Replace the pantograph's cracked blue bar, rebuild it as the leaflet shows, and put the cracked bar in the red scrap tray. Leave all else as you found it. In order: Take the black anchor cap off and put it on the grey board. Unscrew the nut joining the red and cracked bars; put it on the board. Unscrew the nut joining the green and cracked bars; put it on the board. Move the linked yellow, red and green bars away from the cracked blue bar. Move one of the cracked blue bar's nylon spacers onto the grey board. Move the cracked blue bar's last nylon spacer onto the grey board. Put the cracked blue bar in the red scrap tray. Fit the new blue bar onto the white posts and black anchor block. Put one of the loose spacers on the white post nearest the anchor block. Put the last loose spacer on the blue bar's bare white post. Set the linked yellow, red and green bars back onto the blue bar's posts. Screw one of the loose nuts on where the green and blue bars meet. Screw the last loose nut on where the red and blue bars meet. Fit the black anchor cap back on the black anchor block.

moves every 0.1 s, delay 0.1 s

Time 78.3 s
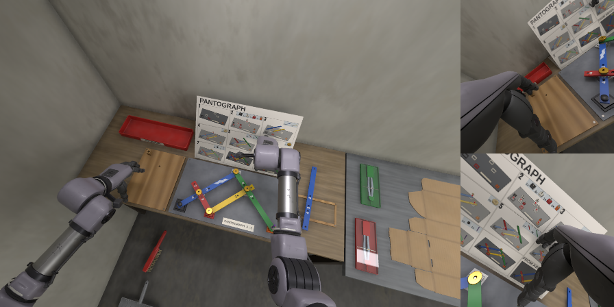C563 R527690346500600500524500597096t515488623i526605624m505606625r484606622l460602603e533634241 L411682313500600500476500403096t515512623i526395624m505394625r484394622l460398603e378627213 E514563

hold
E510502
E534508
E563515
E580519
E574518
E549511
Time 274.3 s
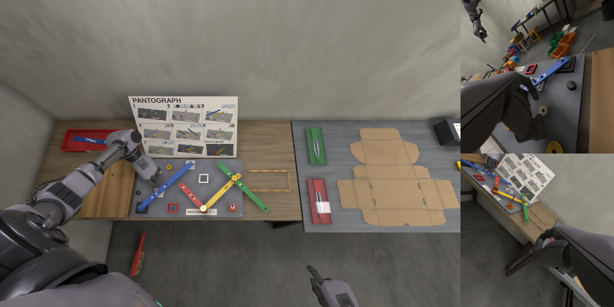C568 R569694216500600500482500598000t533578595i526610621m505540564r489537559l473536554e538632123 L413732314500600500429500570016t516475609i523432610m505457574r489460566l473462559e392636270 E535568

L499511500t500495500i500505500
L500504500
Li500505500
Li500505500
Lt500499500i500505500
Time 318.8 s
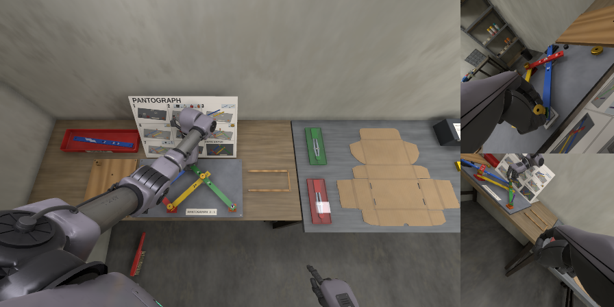C568 R569694216500600500482500598000t533578595i526610621m505540564r489537559l473536554e538632123 L454723330501600500527500596018t515471624i522439625m505439625r488457556l472460550e446643284 E535568

hold
L500500500500492501500t500500499i500500499m500499499
L500500500500481501500t500501500i500499500
L500500500501467500500t500504500i500495500m500495500r500501501l500500501
L500500500501453500500i501494500m500494500r500502505l500501504
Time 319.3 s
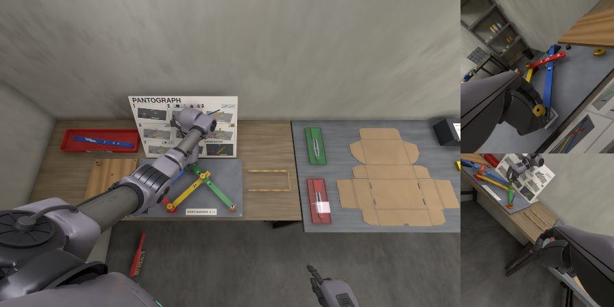C568 R569694216500600500482500598000t533578595i526610621m505540564r489537559l473536554e538632123 L454723330499600500517500598023t515473624i522436625m505436625r488457556l472460550e445643285 E535568

L500500500500445499500t500502501r500503506l501503505
L499500500500441499500t500499501i500499500m500499500r500502507l501502506
L499500499500442499500m500501500r500501505
L500500498500440499500r500500504l500500503
L501500498500440498500l500500502
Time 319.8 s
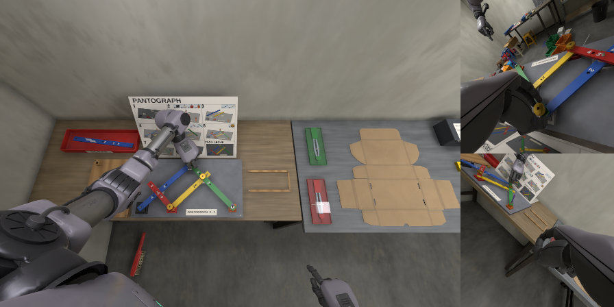C568 R569694216500600500482500598000t533578595i526610621m505540564r489537559l473536554e538632123 L454724331498600501432498573030t515475625i522431625m505431625r489460564l473462557e422644279 E535568

L500500499500441498500
L500500499501440499500
L500501499501439499500
L501501498501441499500
L501500499501444499500
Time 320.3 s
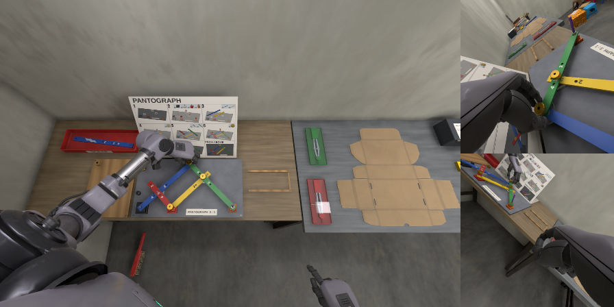C568 R569694216500600500482500598000t533578595i526610621m505540564r489537559l473536554e538632123 L454724330498600499403498477029t515475625i522431625m505431625r489460566l473462559e402645259 E535568

L502499500502447500500
L501500500502447500500
L501500500502448501500
L501500499501447501500
L501500500501447501500
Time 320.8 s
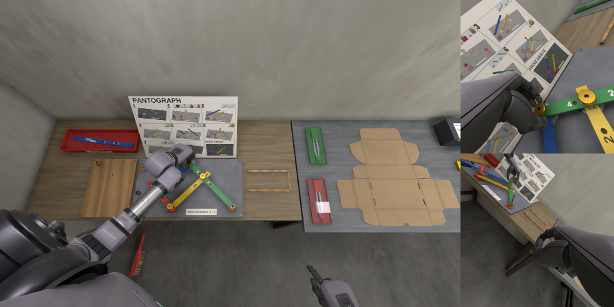C568 R569694216500600500482500598000t533578595i526610621m505540564r489537559l473536554e538632123 L454723330500600499472499404029t515475625i522431625m505431625r489460566l473462559e416651236 E535568

L501500501502445501500
L501500501501441501500
L501499500501440501500
L501499500500439502500
L501499500500440502500
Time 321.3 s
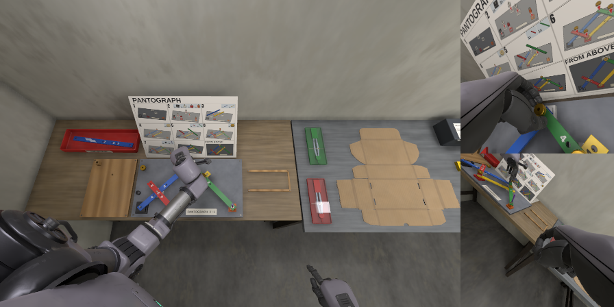C568 R569694216500600500482500598000t533578595i526610621m505540564r489537559l473536554e538632123 L454724330501600500557499418029t515475625i522431625m505431625r489460566l473462559e433654239 E535568

L501499501500441501500
L500499501500441501500
L500499500499441501500
L500499500499441501500
L499499500499442501500
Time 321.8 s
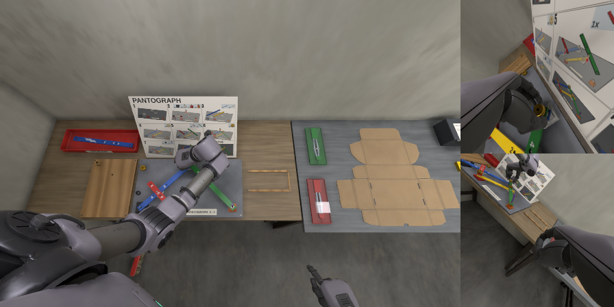C568 R569694216500600500482500598000t533578595i526610621m505540564r489537559l473536554e538632123 L455724331501600502600499508029t515475625i522431625m505431625r489460566l473462559e450651260 E535568

L499498500498453501500
L500498500498465500500t500497500i500502500m500501500
L500499499499480500500t500494500i500505500m500505500
L500500499499492500500t500494500i499505500
L500500499t500494500i499506500m500505500
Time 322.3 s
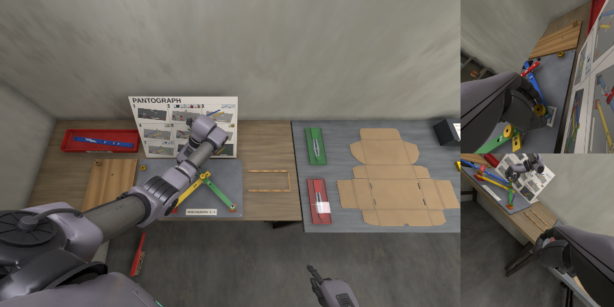C568 R569694216500600500482500598000t533578595i526610621m505540564r489537559l473536554e538632123 L454723331499600501568500573024t515472625i522433626m505433625r489460566l473462559e452646277 E535568

Lt500500499i500501500m500505500
Lt501488496i500506498m500505498r500500499
Lt503476491i499511496m500509495r500500497l500500498
Lt504466486i499516494m500513493
Lt504468487r500500497l500500497
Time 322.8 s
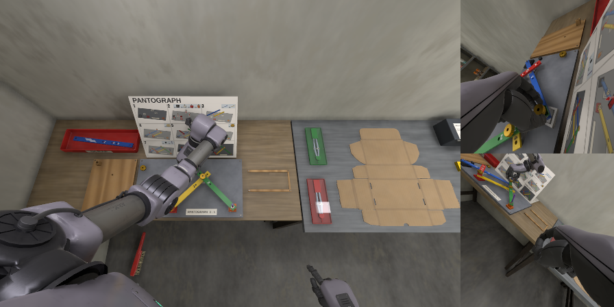C568 R569694216500600500482500598000t533578595i526610621m505540564r489537559l473536554e538632123 L454723331499600500567500574018t515470624i522437625m505437625r489460565l473462559e452645278 E535568

Lr500500497
Lt504470488m500514494l500500498
Lr500500497l500500498
hold
L500500500500501500500r500499497l500499498
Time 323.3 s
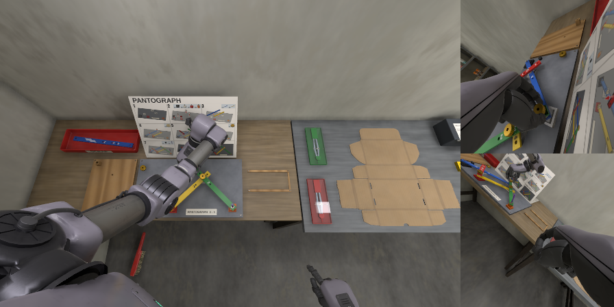C568 R569694216500600500482500598000t533578595i526610621m505540564r489537559l473536554e538632123 L454723331499600500567500574017t514469624i522437625m505437625r489460560l473462555e452645278 E535568

L500500500500510500500
L500500500500522500500r500499498l500499498
L500500499500537500500
L500500499500550500500
L500501499500558500500r500498499l500499499
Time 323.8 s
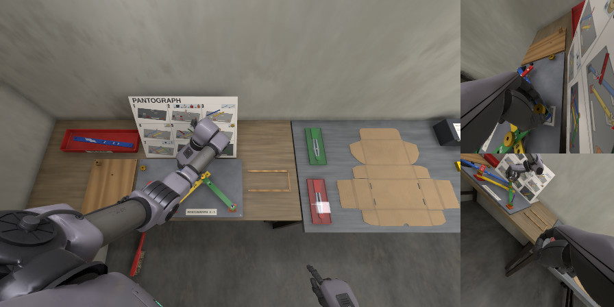C568 R569694216500600500482500598000t533578595i526610621m505540564r489537559l473536554e538632123 L454723331500600500590500543017t514469624i522437625m505437625r488459556l473461552e452649267 E535568

L500501499500558500500
L499500499501559500500
L499500499501560500500
L499501500501559500500
L499501500500560500500
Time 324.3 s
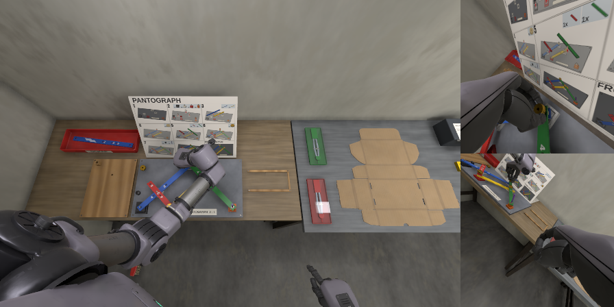C568 R569694216500600500482500598000t533578595i526610621m505540564r489537559l473536554e538632123 L455723330500600500589500454017t514469624i522437625m505437625r488457556l472460551e443654247 E535568

L498500500500560500500
L498501500501560499500
L498501500501558499500
L498500500500556499500
L499501501500553499500
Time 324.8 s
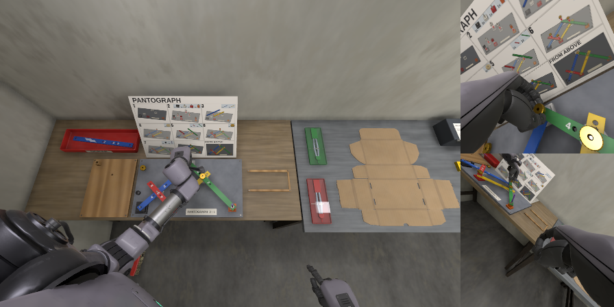C568 R569694216500600500482500598000t533578595i526610621m505540564r489537559l473536554e538632123 L455723330499600500495500400017t515469624i522437625m505437625r488457556l472460551e418652236 E535568

L499501501500553499500
L499500500500552499500
L499500501500554499500
L499501501499554499500
L499500501499558500500
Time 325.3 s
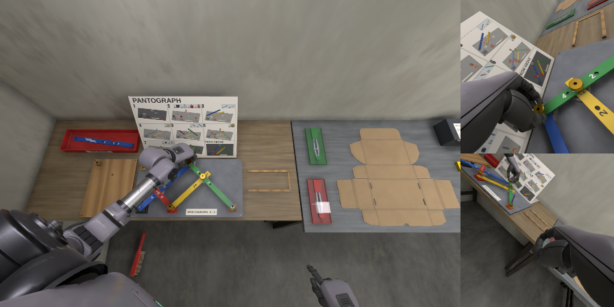C568 R569694216500600500482500598000t533578595i526610621m505540564r489537559l473536554e538632123 L454724330499600501423500437017t515469624i522437625m505437625r488457556l472460551e404647247 E535568

L500500501499559500500
L500500501499560499500
L500500501498560499500
L500500501498560500500
L500500501499559500500
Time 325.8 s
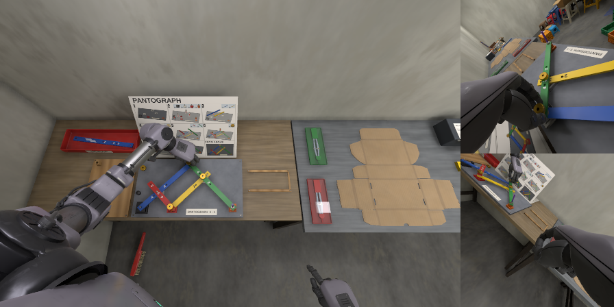C568 R569694216500600500482500598000t533578595i526610621m505540564r489537559l473536554e538632123 L454724330499600501406499534017t515469624i522437625m505437625r488457556l472460551e409644271 E535568

L500500501499560500500
L501500501499560501500
L501500501499559501500
L501499500499556501500
L501499500499545501500
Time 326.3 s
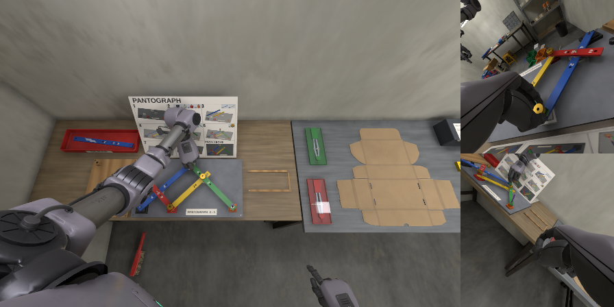C568 R569694216500600500482500598000t533578595i526610621m505540564r489537559l473536554e538632123 L454724330501600501482499598017t515469624i522437625m505437625r488457556l472460551e437643284 E535568

L501500500500531502500t502480493i499510497m500509496
L501500500500517501500t500495499i500502499m500502499
L500500500500505501500t500501500i500499500m500499500
hold
L500500500500496500500i500499500m500499500
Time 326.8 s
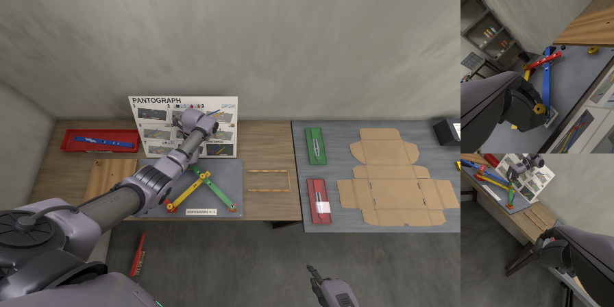C568 R569694216500600500482500598000t533578595i526610621m505540564r489537559l473536554e538632123 L454724331500600500529500596020t515470625i522435625m505436625r488457556l472460551e447643284 E535568

L500500500500486500500t500500499
L499500500500473500500t500503500i500497500m500497500
L499500500500458500500t500504500i500496500m500496500
L499500500500447500500m500497500
L499500500500442500500i500499500m500499500r500502503l500501503
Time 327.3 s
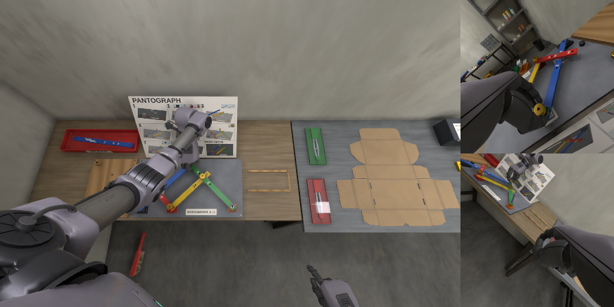C568 R569694216500600500482500598000t533578595i526610621m505540564r489537559l473536554e538632123 L454724330499600501494499600026t515473624i522432625m505433625r488457556l472460551e441643285 E535568

L500500499500441499500i500501500r500501505l500502505
L500499499500441498500r500501505l501502505
L500499499501441499500r500501506l500501504
L500500499501441499500r500501505l500500503
L501500499501440499500r500501504
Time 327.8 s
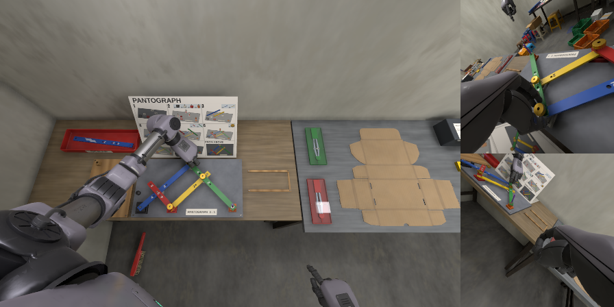C568 R569694216500600500482500598000t533578595i526610621m505540564r489537559l473536554e538632123 L454724331498600500411498546029t515475624i522431625m505432625r488459562l473462557e413645274 E535568

L500500499501440498500
L501500499501442498500l500500501
L501500499501442499500
L502500500502446500500
L502499501502447500500
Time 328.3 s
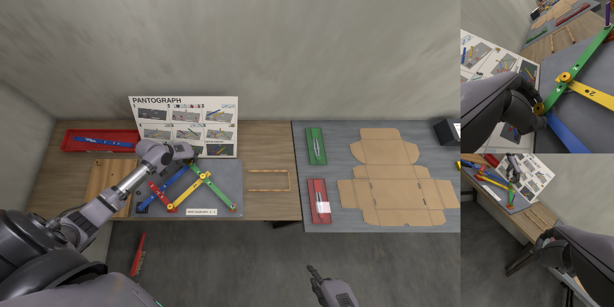C568 R569694216500600500482500598000t533578595i526610621m505540564r489537559l473536554e538632123 L454724330499600499415499447029t515475624i522432625m505432625r489460566l473462559e402646251 E535568

L501500500502447500500
L501500500502447501500
L501500500502446501500
L502499501501445501500
L501499501501443501500
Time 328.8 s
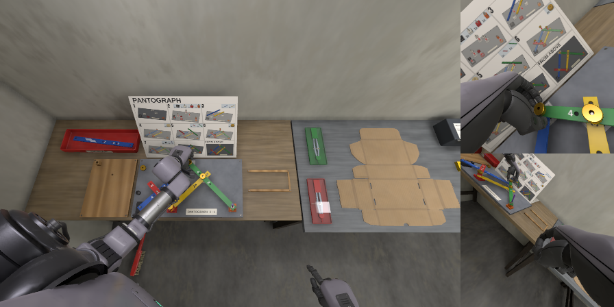C568 R569694216500600500482500598000t533578595i526610621m505540564r489537559l473536554e538632123 L454724330500600499492499400029t515475624i522432625m505432625r489460566l473462559e419652236 E535568

L501499501501441501500
L501499501501440501500
L501499501501441501500
L501499501500440501500
L500499501499440501500
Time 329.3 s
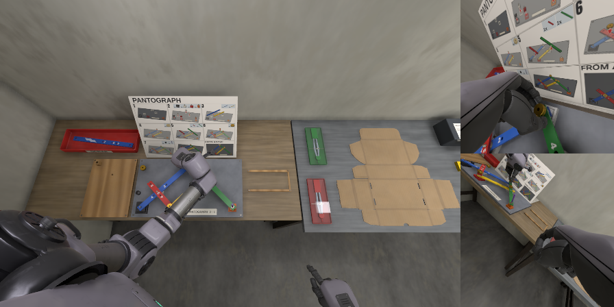C568 R569694216500600500482500598000t533578595i526610621m505540564r489537559l473536554e538632123 L454724330501600501587499450029t515475624i522432625m505432625r489460566l473462559e444654248 E535568

L500498501499440501500
L500498501499441501500
L500499501499442501500
L500499500499448501500
L500498500499459501500
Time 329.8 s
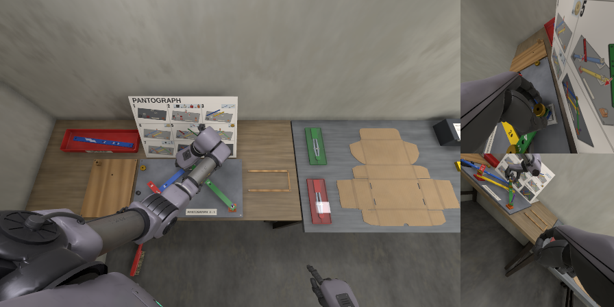C568 R569694216500600500482500598000t533578595i526610621m505540564r489537559l473536554e538632123 L454724331501600501591499541029t515475624i522432625m505432625r489460566l473462559e452649268 E535568

L500498499499473500500t500496500i500504500m500503500
L500499500499487500500t500495500i500505500m500505500
Lt500495500i500505500
Lt500495500i499505500m500505500
Lt501495499i500503499m500502499
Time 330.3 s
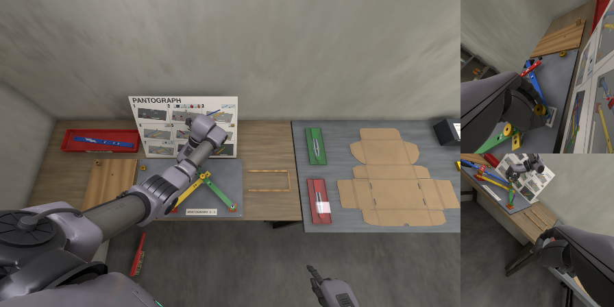C568 R569694216500600500482500598000t533578595i526610621m505540564r489537559l473536554e538632123 L454724331499600501567500574022t515472625i522435626m505435625r489460566l473462559e452645278 E535568

Lt502484495i499509497m500507497r500500498l500500498
Lt503473489i499514495m500512494r500500497
Lt503470488i499515495m500514494l500500497
Lt503471488i499517494m500515494r500500497
Lr500500497l500500498
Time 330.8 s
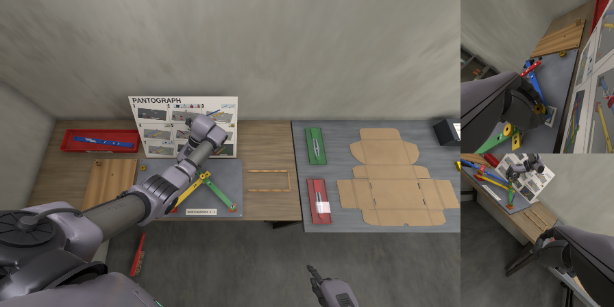C568 R569694216500600500482500598000t533578595i526610621m505540564r489537559l473536554e538632123 L454724331499600500567500574017t515469624i522436625m505437625r489460563l473462557e452645278 E535568

Ll500500498
Lr500499497l500500498
hold
L500500500500506500500r500499497l500499498
L500500500500517500500
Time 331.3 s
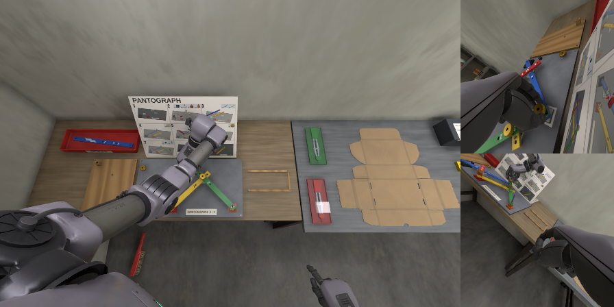C568 R569694216500600500482500598000t533578595i526610621m505540564r489537559l473536554e538632123 L454724331499600500567500574017t515469624i522437625m505437625r488459558l473462554e452645278 E535568

L500500499500532500500
L500500500500545500500r500499499l500499498
L500501499500555500500
L500501499500558500500
L499501499500559500500
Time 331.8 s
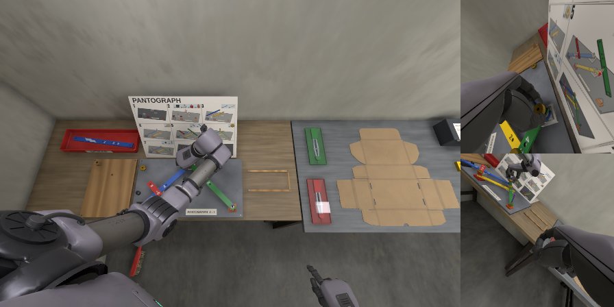C568 R569694216500600500482500598000t533578595i526610621m505540564r489537559l473536554e538632123 L455724331500600500599500512017t515469624i522437625m505437625r488457556l472460551e451650264 E535568

L499501500501559500500
L499501500501559500500
L499501499501559500500
L499501500500560500500
L498501500500560500500
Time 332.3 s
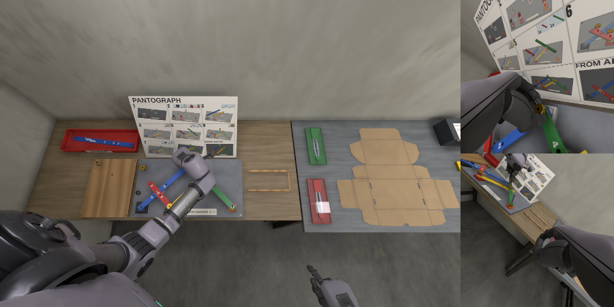C568 R569694216500600500482500598000t533578595i526610621m505540564r489537559l473536554e538632123 L455724330499600499551500414017t515469624i522437625m505438625r488457556l472460551e433654238 E535568

L498501500500558499500
L498501500500556499500
L499501500500554499500
L499501500500553499500
L499501501500552499500
